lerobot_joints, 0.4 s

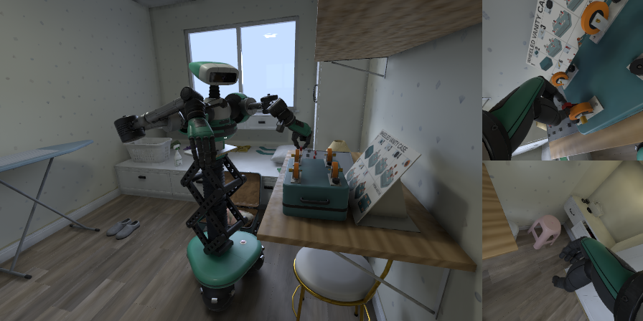R joints 132 98 -106 115 -114 86 -131, 423 -490 1116, 1 1 -100, 82 -57 0, 42, tips 15 18 125, 21 75 125, 4 76 125, -12 76 122, -28 78 109. L joints 101 -13 -93 49 56 -109 66, 555 -34 1071, -19 44 -88, -93 -38 2, 1, tips 15 -35 124, 16 -57 126, 7 -45 63, -10 -43 56, -22 -42 51. Torso joints 289. Base. Camera 925 -1003 1336, -56 77 -30, 81 58 -4
{"right_j1.pos": 131.6, "right_j2.pos": 98.3, "right_j3.pos": -106.5, "right_j4.pos": 115.4, "right_j5.pos": -114.4, "right_j6.pos": 86.3, "right_j7.pos": -130.8, "right_grip.pos": 44, "right_thumb_x.pos": 15.0, "right_thumb_y.pos": 18.3, "right_thumb_z.pos": 124.5, "right_index_x.pos": 21.0, "right_index_y.pos": 74.8, "right_index_z.pos": 124.8, "right_middle_x.pos": 4.1, "right_middle_y.pos": 75.8, "right_middle_z.pos": 125.0, "right_ring_x.pos": -12.4, "right_ring_y.pos": 76.3, "right_ring_z.pos": 121.8, "right_little_x.pos": -27.6, "right_little_y.pos": 77.8, "right_little_z.pos": 109.1, "left_j1.pos": 101.5, "left_j2.pos": -12.7, "left_j3.pos": -93.0, "left_j4.pos": 48.9, "left_j5.pos": 56.5, "left_j6.pos": -109.0, "left_j7.pos": 66.0, "left_grip.pos": 2, "left_thumb_x.pos": 15.2, "left_thumb_y.pos": -34.6, "left_thumb_z.pos": 123.9, "left_index_x.pos": 16.0, "left_index_y.pos": -57.4, "left_index_z.pos": 125.7, "left_middle_x.pos": 6.6, "left_middle_y.pos": -44.8, "left_middle_z.pos": 63.1, "left_ring_x.pos": -10.0, "left_ring_y.pos": -43.0, "left_ring_z.pos": 55.8, "left_little_x.pos": -21.8, "left_little_y.pos": -41.6, "left_little_z.pos": 51.3, "t1.pos": 288.8, "forward.pos": 0.0, "left.pos": 0.0, "turn_left.pos": 0.0}

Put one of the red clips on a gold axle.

{"right_j1.pos": 131.6, "right_j2.pos": 98.2, "right_j3.pos": -106.5, "right_j4.pos": 115.3, "right_j5.pos": -114.4, "right_j6.pos": 86.3, "right_j7.pos": -130.8, "right_grip.pos": 44, "right_thumb_x.pos": 15.0, "right_thumb_y.pos": 18.7, "right_thumb_z.pos": 123.8, "right_index_x.pos": 21.0, "right_index_y.pos": 75.0, "right_index_z.pos": 124.8, "right_middle_x.pos": 4.1, "right_middle_y.pos": 75.9, "right_middle_z.pos": 125.0, "right_ring_x.pos": -12.5, "right_ring_y.pos": 76.5, "right_ring_z.pos": 121.7, "right_little_x.pos": -27.5, "right_little_y.pos": 77.6, "right_little_z.pos": 109.1, "left_j1.pos": 101.4, "left_j2.pos": -12.6, "left_j3.pos": -93.1, "left_j4.pos": 49.0, "left_j5.pos": 56.5, "left_j6.pos": -109.0, "left_j7.pos": 66.1, "left_grip.pos": 11, "left_thumb_x.pos": 14.9, "left_thumb_y.pos": -27.4, "left_thumb_z.pos": 124.6, "left_index_x.pos": 14.8, "left_index_y.pos": -63.9, "left_index_z.pos": 125.5, "left_middle_x.pos": 6.6, "left_middle_y.pos": -44.3, "left_middle_z.pos": 67.6, "left_ring_x.pos": -10.0, "left_ring_y.pos": -41.5, "left_ring_z.pos": 59.8, "left_little_x.pos": -21.3, "left_little_y.pos": -40.1, "left_little_z.pos": 54.3, "t1.pos": 288.7, "forward.pos": 0.0, "left.pos": 0.0, "turn_left.pos": 0.0}
